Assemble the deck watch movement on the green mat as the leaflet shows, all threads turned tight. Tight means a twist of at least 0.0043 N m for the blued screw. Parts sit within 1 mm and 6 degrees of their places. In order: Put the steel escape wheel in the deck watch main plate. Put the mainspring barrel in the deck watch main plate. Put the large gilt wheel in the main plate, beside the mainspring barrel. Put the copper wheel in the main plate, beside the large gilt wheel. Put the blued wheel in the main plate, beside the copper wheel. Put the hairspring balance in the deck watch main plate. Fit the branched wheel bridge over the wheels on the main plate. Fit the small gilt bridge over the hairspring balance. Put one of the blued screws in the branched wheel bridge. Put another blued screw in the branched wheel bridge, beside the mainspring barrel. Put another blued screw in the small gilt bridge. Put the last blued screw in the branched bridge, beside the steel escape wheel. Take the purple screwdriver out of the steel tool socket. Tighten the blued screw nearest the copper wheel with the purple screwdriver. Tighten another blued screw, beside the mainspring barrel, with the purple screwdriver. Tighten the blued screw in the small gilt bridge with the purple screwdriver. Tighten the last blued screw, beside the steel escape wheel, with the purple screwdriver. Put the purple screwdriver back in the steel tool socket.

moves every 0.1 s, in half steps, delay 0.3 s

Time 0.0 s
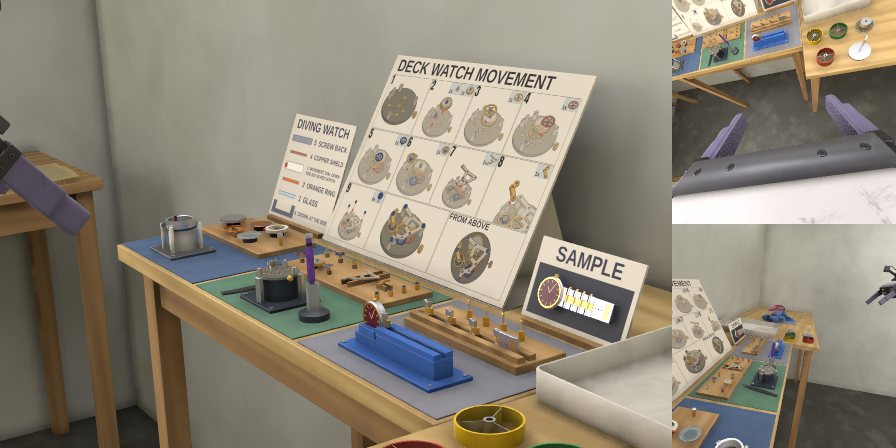C515 R443546455550572549561511421110e378579390

hold
B501502500
B505508500
B510517500
B514525500
B517531500
B520536500
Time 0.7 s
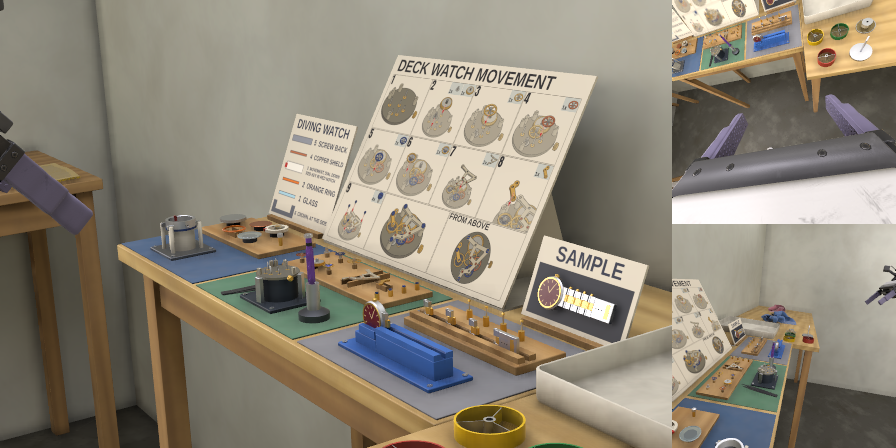C515 R444546458550571549561511421110e379579394

B522538500
B522538500
B520536500
B518533500
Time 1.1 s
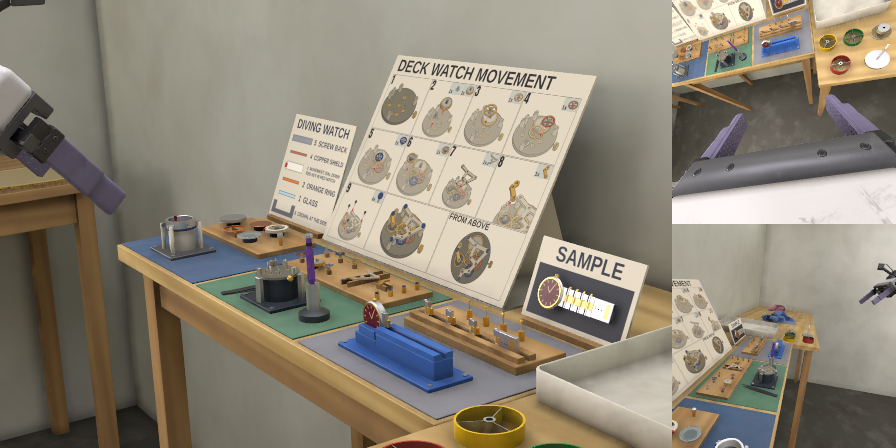C515 R448546475550572549561511421110e383579410

B515527500
B512520500
B507512500
hold
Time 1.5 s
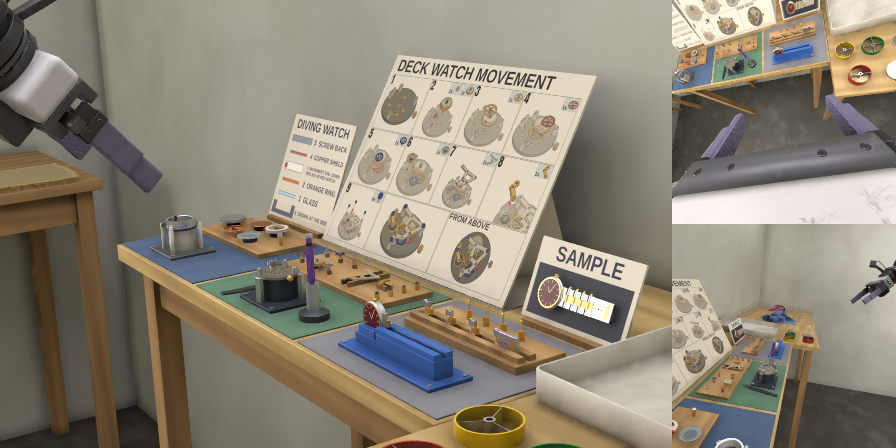C515 R452546491550572548561511421110e387579426

hold
hold
hold
hold
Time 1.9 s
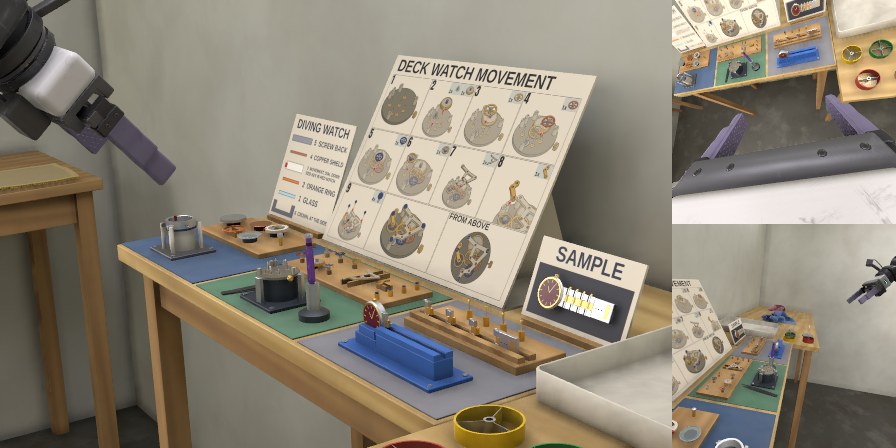C515 R453546494550572549561511421110e388579430

R504500520500500500460
R513500542498500501460
R521500569495502507460
R526500591495502512500
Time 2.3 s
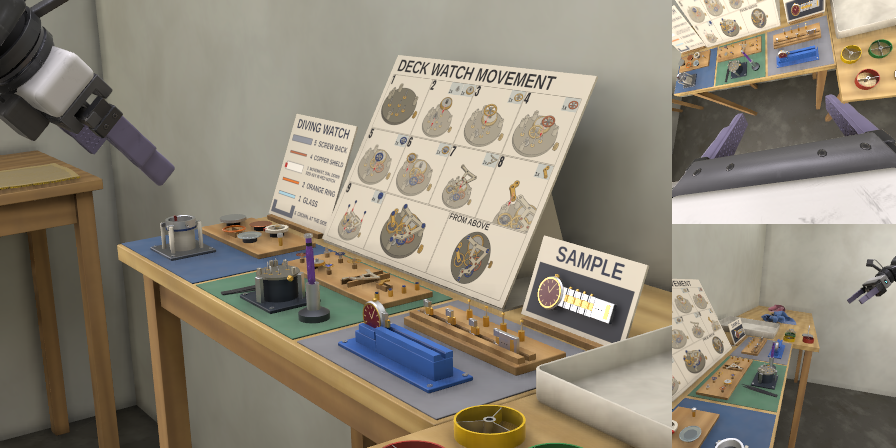C515 R453546495550571549561511421110e388578429

R527500604493504514460
R528500608493504517460
R531500611493506517460
R532502610493506517460
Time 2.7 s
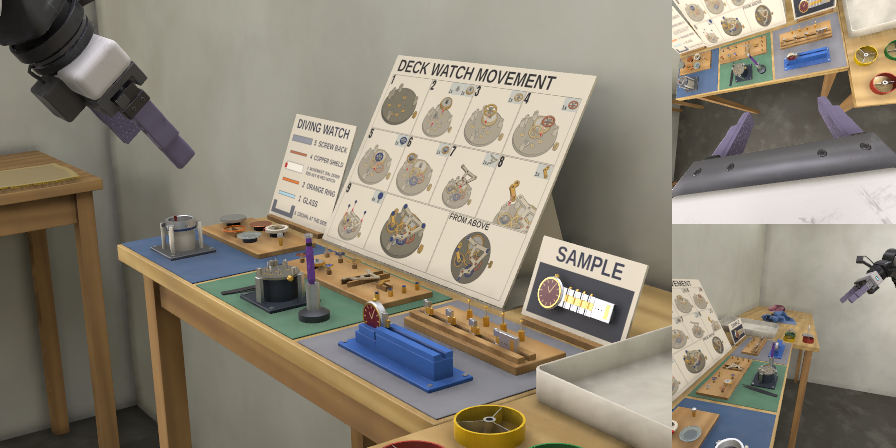C515 R458546513545577545559512420076e402560426

R532502610495506515465
R531504611495506515500
R531506611496508511500
R531508611499508508500
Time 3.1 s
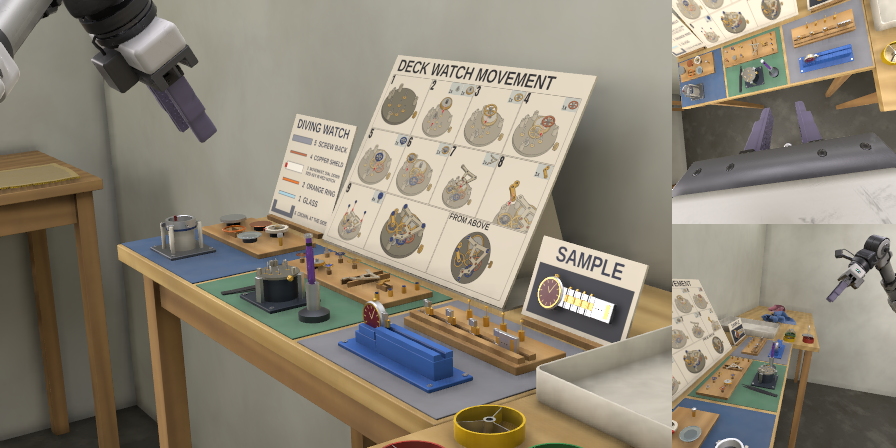C515 R465547536536585539554515417018e425533432

R531510611502508506500
R531512611504508505500e590466597
R531516611504510502500e598498603
R532520610504510502500e598522609
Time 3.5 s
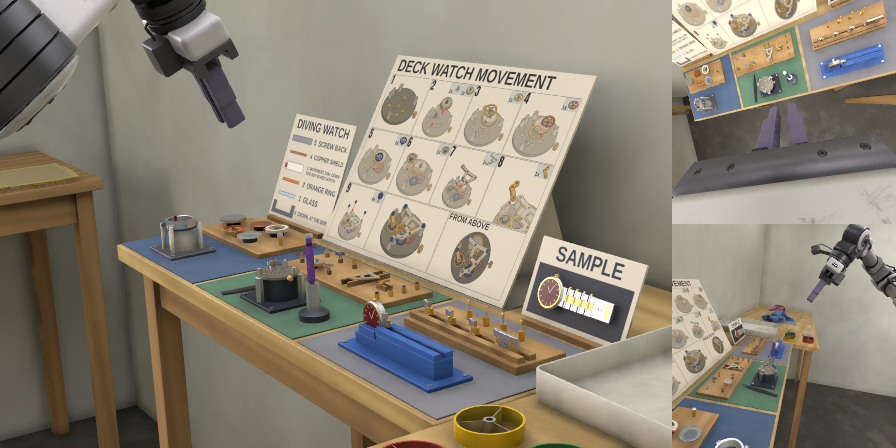C515 R471549559532588536548518414012e444514450

R532524610504510505500e579516606
R531526608504508505500e562506605
R531532606501508504500e559522610
R528538603497510508500e554530617
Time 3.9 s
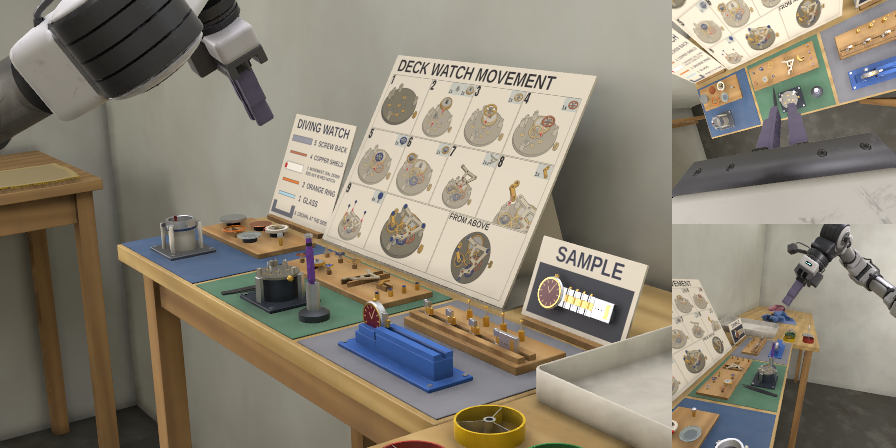C515 R477553583531588536542521412012e464515473

R529546600488510516500
R526552594480510523500
R522560587476510527500
R522568579472510529500
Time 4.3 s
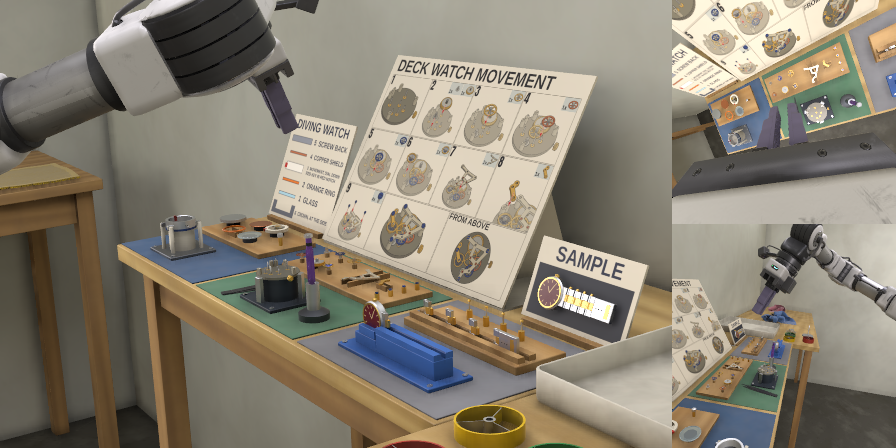C515 R483561605527591530534520408012e475519497

R519578568471508528500
R516586555474508525500
R512588538480506517500e493538578
R507582523489504509500
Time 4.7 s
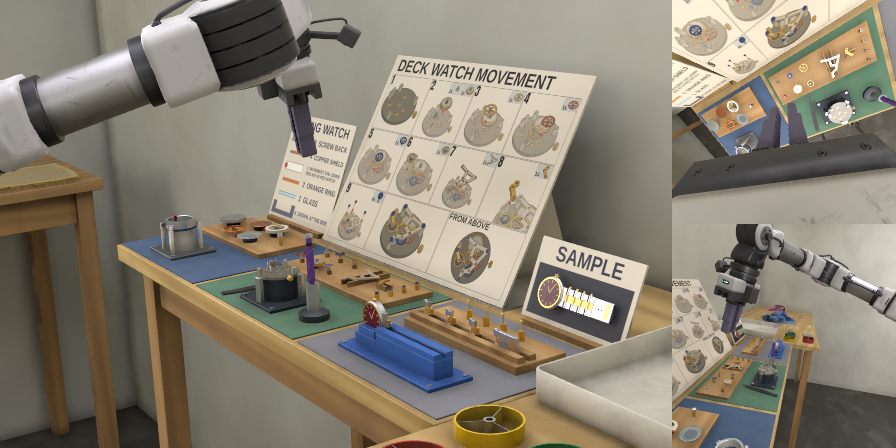C515 R488575622509599510525507403012e477524526

R505562512
R501544504
R501522502500500500500
R500508500
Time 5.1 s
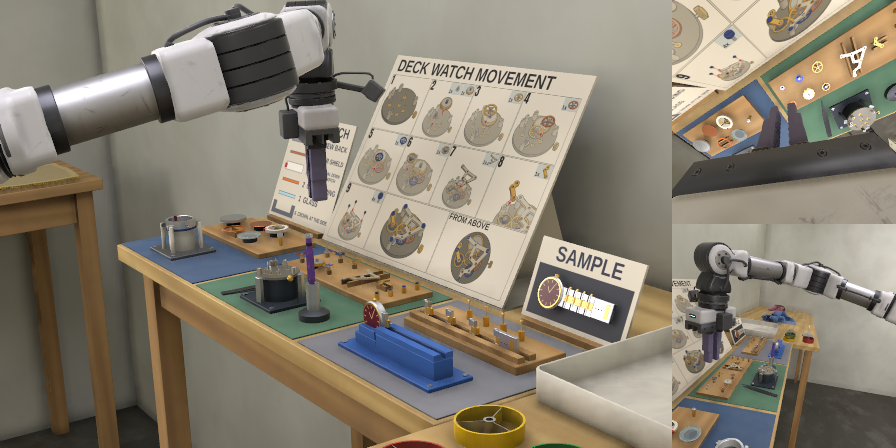C515 R490592627500600500521500402012e477532538

hold
hold
hold
R500512500
R500526500
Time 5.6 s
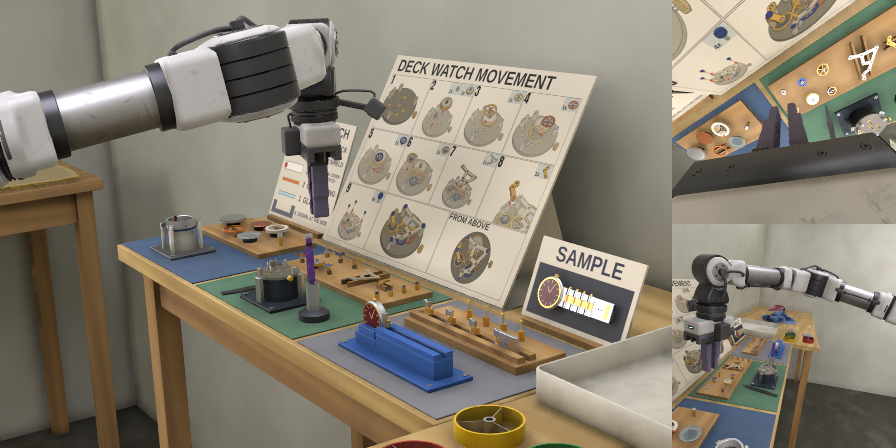C515 R490594628500600500521500402012e477533538

R502538499500498500500
R502542499
R502536499
R499526498
R500512500
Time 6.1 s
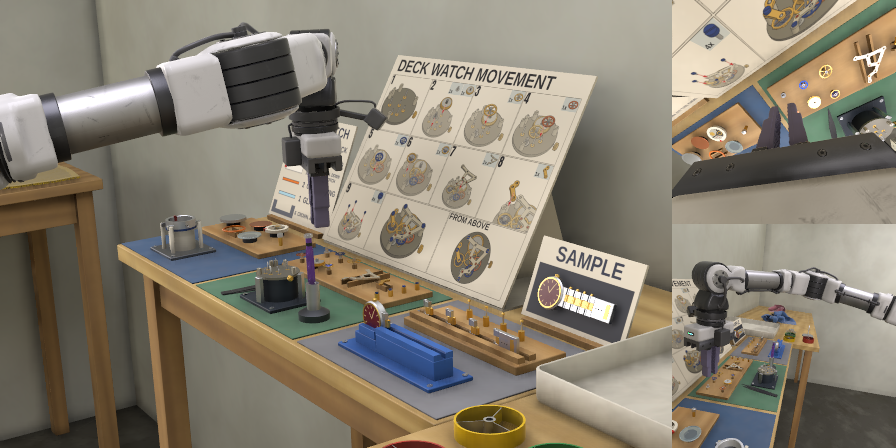C515 R490600628500600500522500402012e477537538

R500504500
hold
hold
hold
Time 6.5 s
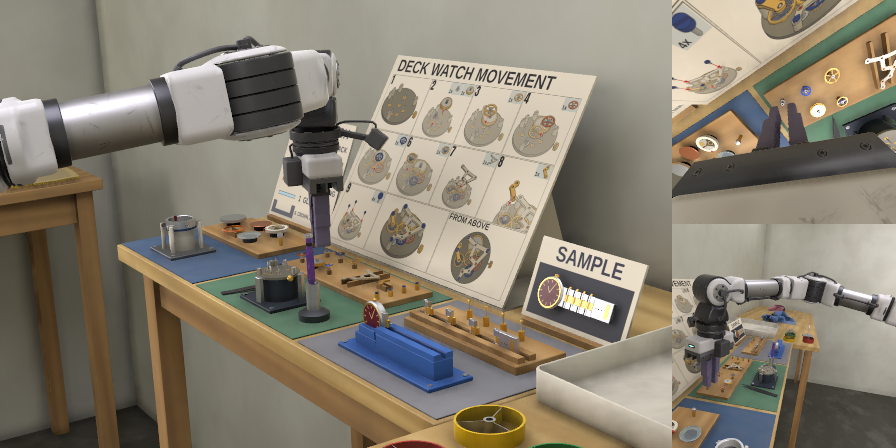C515 R490605627500600500522500403012e478538538

R500502500500496500500
R500502500500494500500
R500506500
R500508500
R500508500
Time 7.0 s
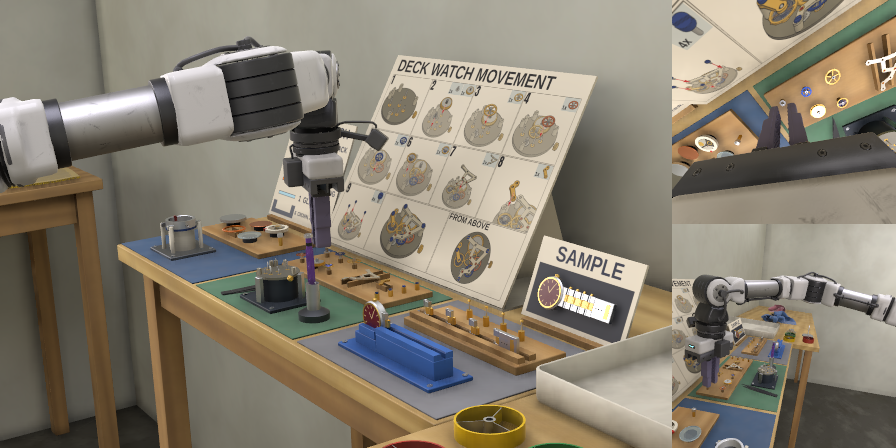C515 R490605627500600500525500403012e478538538

R500506500
R500504500
hold
R500500500500500500488
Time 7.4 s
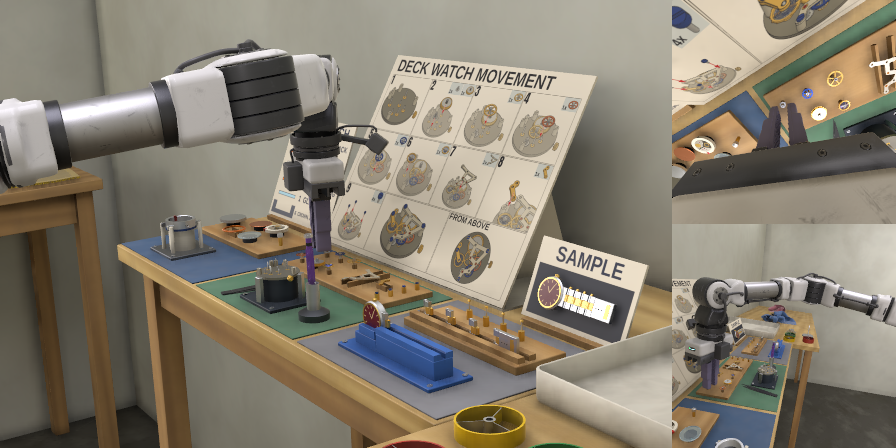C515 R490607627500600500525500403012e478539538

hold
hold
hold
hold
hold
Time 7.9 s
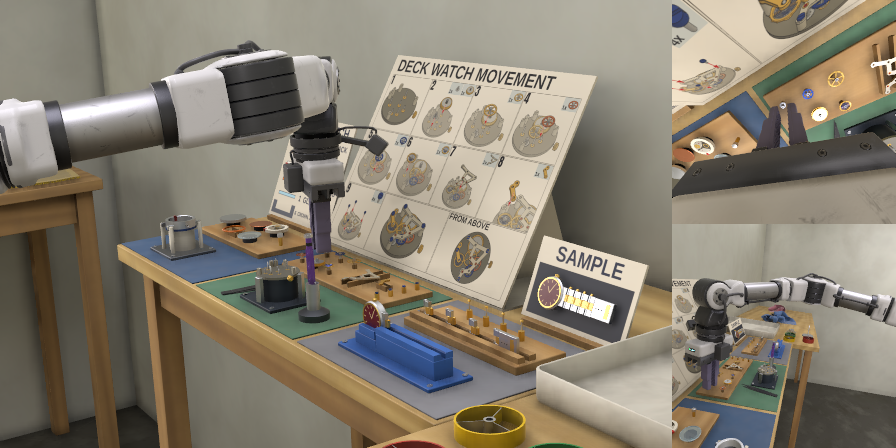C515 R490607627500600500525500403003e478539538

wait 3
R500492500
R500482497
R494470487
R488462474
R477460449
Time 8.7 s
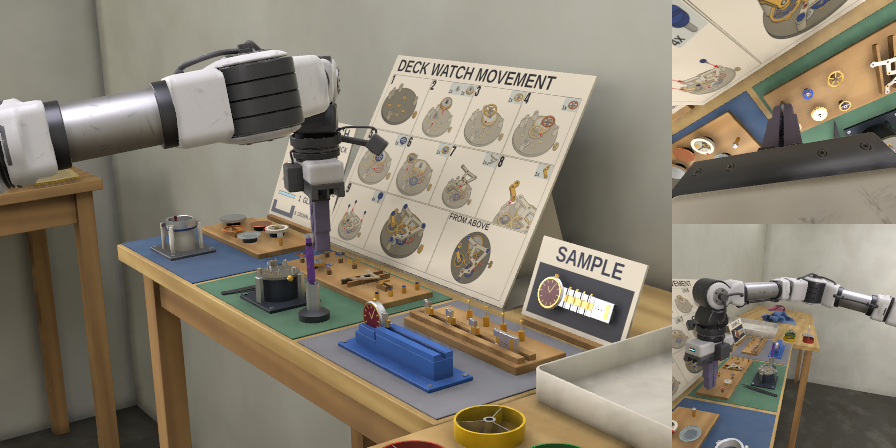C515 R490606627500600500525500403003e478538538

R465466427
R462476414498502501500
R459486411
R458496409498502501500
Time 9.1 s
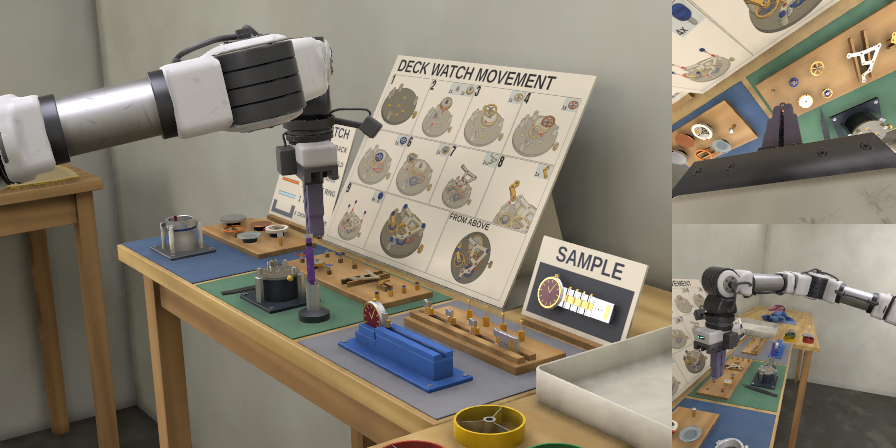C515 R486598619500600500525500403003e479533526

R459500411
R463506418498502501500
R469510431e493504434
R479514452
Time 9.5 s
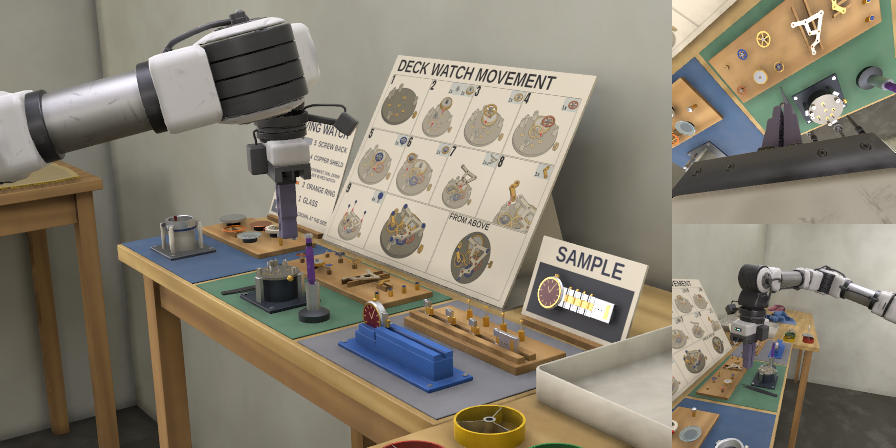C515 R477595600500600500524500403003e479529507

R486516469
R492512485
R497504497
hold
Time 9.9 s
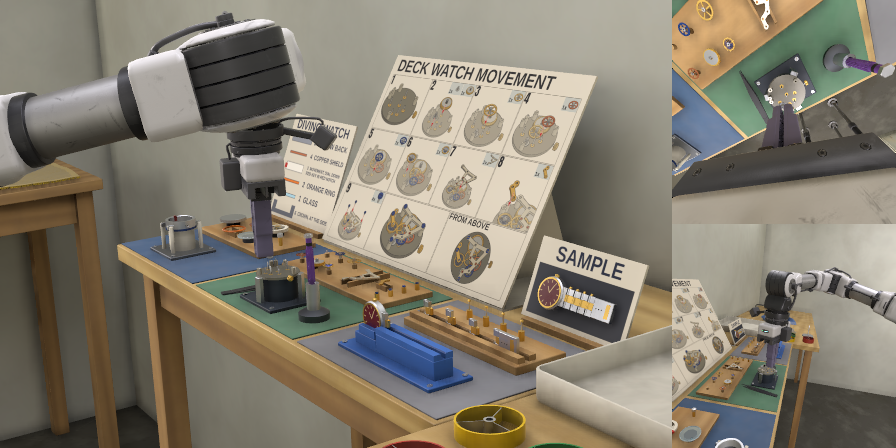C515 R472597587500600500523500403003e477530497

hold
R500500500502506499500
R498502501503512500500
R498504501
R500504500
